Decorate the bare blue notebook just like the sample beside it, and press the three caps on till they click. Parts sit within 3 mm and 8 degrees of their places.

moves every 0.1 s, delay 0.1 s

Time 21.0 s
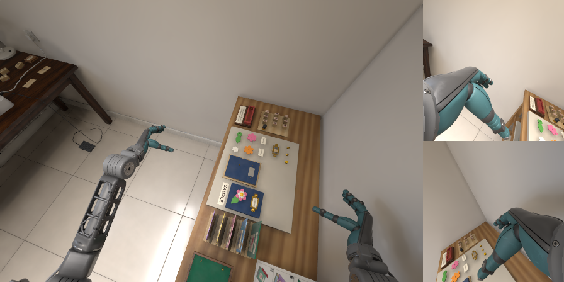C560 R591637279470556577592496539096t515488623i521606624m504606625r487607622e564633145 L451655345572561533540502409096t515512623i521394624m504394625r487393622e403642220

hold
Lm500502500
Li498500500m500519499r500511501
Li496500500m500544485r500542494
Li495500500m502555462r502563467
Lm502541456r503551448
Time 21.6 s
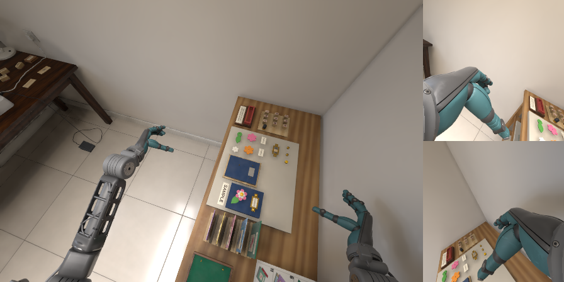C560 R591637279470556577592496539096t515488623i521606624m504606625r487607622e564633145 L451655345572561533540502409086t515512623i518395624m504428617r487423620e403642220

Li498500500m502518469r503523456
hold
Lm500501494r500500492
Lt500499500i500501500m500500495r500500496
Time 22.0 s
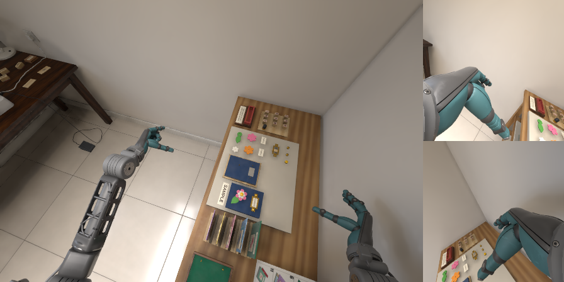C560 R591637279470556577592496539096t515488623i521606624m504606625r487607622e564633145 L451655345572561533540502409072t515512623i516395624m506457578r490460570e403642220

R498500500 L500501498501502502500t500488501i500511501
R496500500501499499500 L500502496503506504500t500486501i500512501
R492500499502498499500 L500503492504510507500t500487499i500515495
R489500499502498498500 L500504490506513509500t500489493i500514488
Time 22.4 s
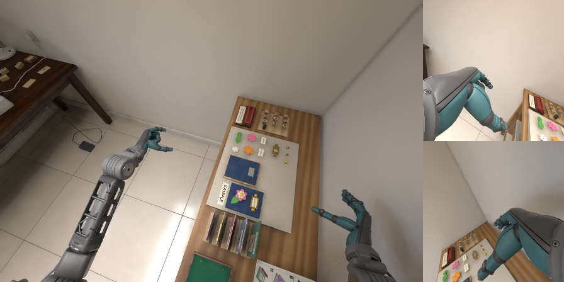C560 R590637279470556577592495540096t515488623i521606624m504606625r487607622e564633145 L451655344571563531536506407054t515500624i516406625m506457574r490460567e401642220

R487500499503497498500 L501505489507514511500t500487485i500513483
R485500499503497497500 L501505489507515511500t501489485i501509488
R484500499504496497500 L502505488507515511500t500495491i500503494
R482499499504496497500 L501505488507515511500t500497496i500502499
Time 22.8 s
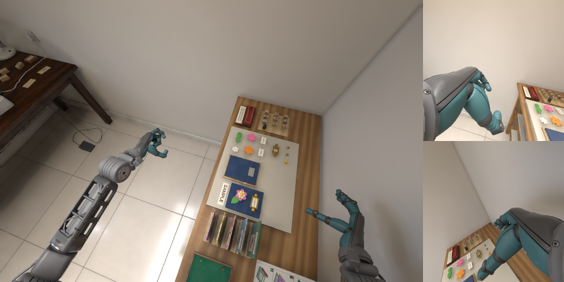C560 R585637279469554578590490543096t515488623i521606624m504606625r487607622e561632143 L451657339567570524515519403030t516485610i516423608m506457574r490460567e387635221

R481499499504496497500 L501505488507515511500t500497498
R481499499505496497500 L501505488507515511500
R481500499505496497500 L501505488507515511500
R481500499504496497500 L502505488507515511500
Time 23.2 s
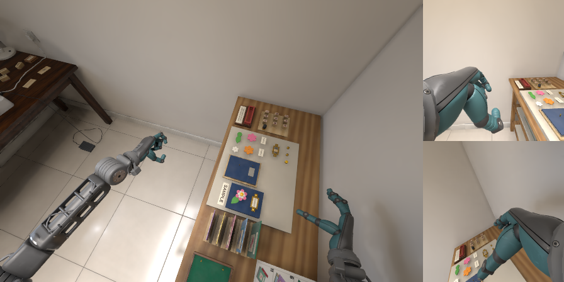C560 R577637278466550580587483547096t515488623i521606624m504606625r487607622e557631140 L451660334559578518491529405027t516482607i516424608m506457574r490460567e374626225

R481499499504496497500 L502504488506515511500
R481499499504495497500 L501505488506515511500
R482500498504495496500 L501505488507515511500
R482500499504496496500 L502505488507515511500
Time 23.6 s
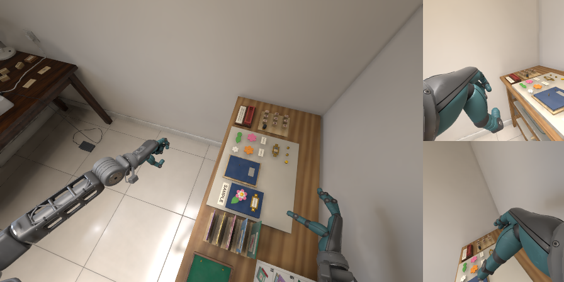C560 R569636278464548580583477551096t515488623i521606624m504606625r487607622e553629138 L451663329550585514467534412026t516482607i516424608m506457574r490460567e364614232

R482500499505496497500 L503505487507515511500
R481499499505496497500 L502505488507515511500
R482500498504496497500 L503505487507515511500
R481500499504496497500 L502505487507515512500
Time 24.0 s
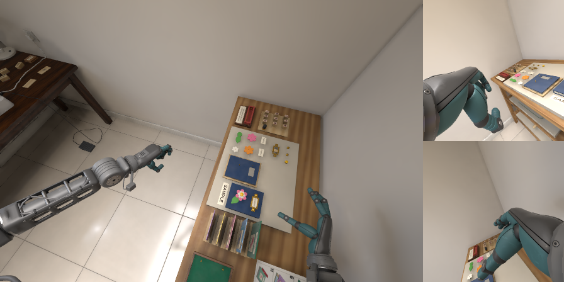C560 R562636277462544581578469554096t515488623i521606624m504606625r487607622e551628136 L452665324539591514444536425026t516482607i516424608m506457574r490460567e357602240

R482500499504495497500 L502506487506515512500
R482499499504495496500 L502506487506515511500
R483499499504496496500 L502505487507515511500
R482500499504496497500 L502506487507515511500
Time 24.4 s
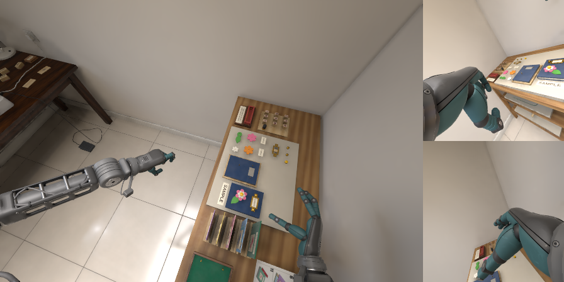C560 R554636277459542581573462557096t515488623i521606624m504606625r487607622e549627134 L452667318528595516425532443026t516482607i516424608m506457574r490460567e355592248

R483500498504496497500 L502506487507515511500
R485500498504496497500 L502506487506515511500
R487499499504497498500 L502506486506515511500
R488499499503497499500 L502506486506515511500
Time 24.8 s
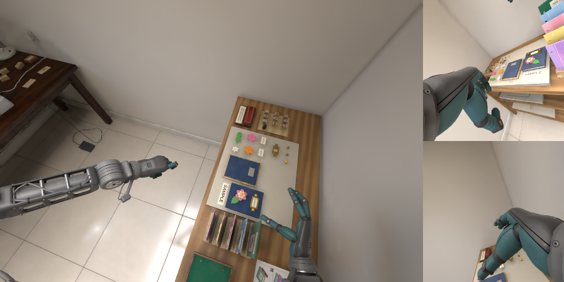C560 R547636277457539581569456558096t515488623i521606624m504606625r487607622e548626133 L452670313517596521410523463026t516482607i516424608m506457574r490460567e355587253

R491499500502498499500 L502505488506513510500
R494500500501498498500 L501504490505510508500
R496500500 L501503494503506505500
L501501497501503502500
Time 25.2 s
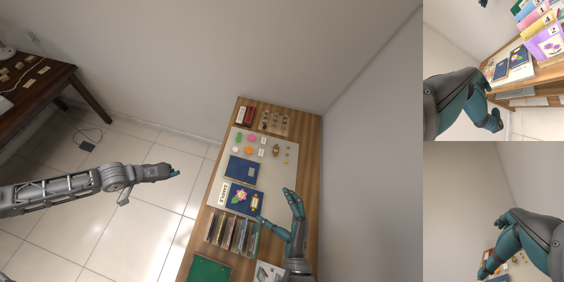C560 R544636276455538581566453559096t515488623i521606624m504606625r487607622e548626133 L452672309508596526403514480026t516482607i516424608m506457574r490460567e355587254

hold
hold
hold
B501500499
B507500493
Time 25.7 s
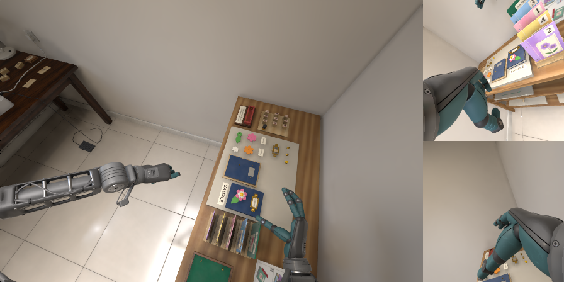C560 R544636276455538581566453559096t515488623i521606624m504606625r487607622e548626133 L453672308508596526403513482026t516482607i516424608m506457574r490460567e355587255

B517500482
L500500502 B530500468
B543501456
B553502445
